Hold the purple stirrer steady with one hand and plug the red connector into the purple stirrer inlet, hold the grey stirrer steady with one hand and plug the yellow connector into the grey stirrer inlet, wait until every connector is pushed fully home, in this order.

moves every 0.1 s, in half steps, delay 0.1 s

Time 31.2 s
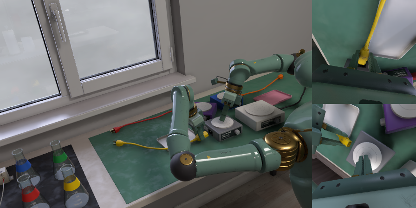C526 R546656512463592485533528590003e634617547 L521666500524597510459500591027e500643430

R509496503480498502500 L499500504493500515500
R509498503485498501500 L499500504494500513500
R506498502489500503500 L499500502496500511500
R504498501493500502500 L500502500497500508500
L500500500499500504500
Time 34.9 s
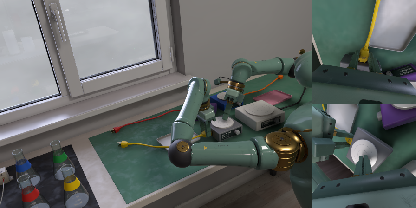C526 R549657513460587471531543585002e638623553 L527666505508600504459500591027e500640441

L523502512
hold
hold
L508500507
L503500503
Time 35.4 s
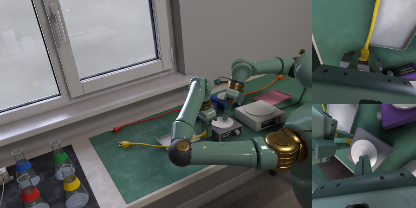C526 R549657513460587471531543585002e638623553 L529666505508600504459500591027e500640442

L501500503
hold
R500528500 L503500503
hold
L503500503499500497517
R499528497
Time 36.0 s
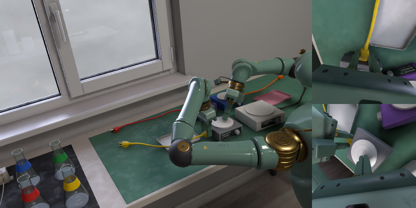C526 R549657513459586470530544585001e638624553 L529666505509600504460500592027e500641441

R500528500
L499502502500502500500
hold
L499500502500500500500
L497500501
hold
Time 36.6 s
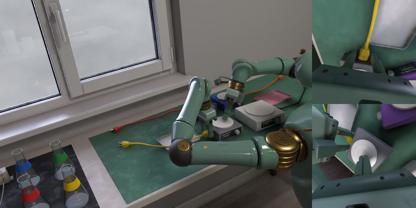C526 R549657514459586470530544585001e638624553 L529666505509600504460500592044e500641442

hold
R499528497
hold
L497502501
L497504503
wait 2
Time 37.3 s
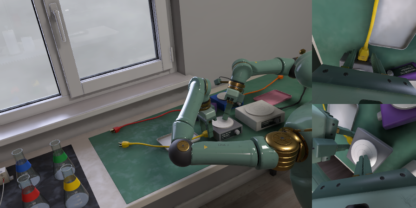C526 R549657513459586470530544585001e638624553 L529666506509600504460500592044e500641441

hold
R501496498501500496539 L496470501
R502462501 L492438499
R512428508 L485420493
R522412511 L475420487
R525422515 L468432483
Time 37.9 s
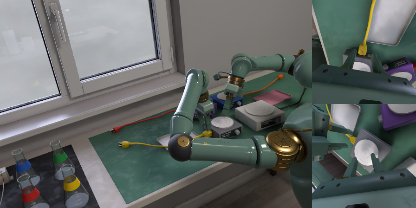C526 R550649514460587471531543585040e638618551 L527655505509599504460500592044e500635443

R524438516 L465448484e511458480
R521456513 L470464488e509466484
R516470509 L480476489e507478485
R508484507 L491490495e503490497
hold
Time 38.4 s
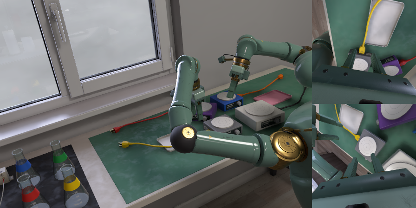C526 R555634518460587471531542585040e643610550 L519642501510599504460501592044e503625438

R501500498 L500500500
hold
hold
hold
L503498497
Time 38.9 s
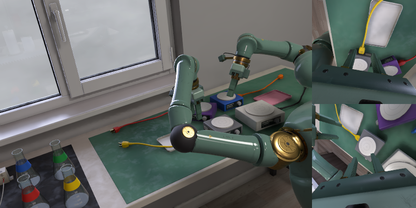C526 R555633518460587471531542585040e643610550 L518641501509600504460500592044e503625438

hold
hold
hold
hold
hold
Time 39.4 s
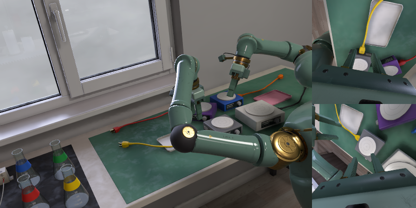C526 R555633518460587471531542585040e643610550 L518641501509600504460500592044e503625438

hold
hold
hold
hold
hold
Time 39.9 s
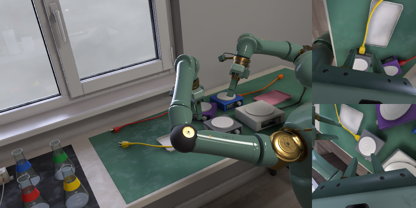C526 R555633518460587471531542585040e643610550 L518641501509600504460500592044e503625438

hold
hold
hold
hold
hold
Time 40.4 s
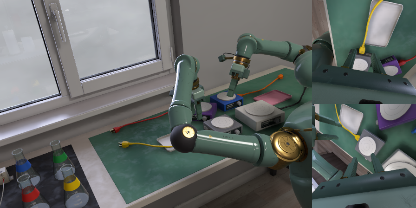C526 R555633518460587471531542585040e643610550 L518641501509600504460500592044e503625438

done
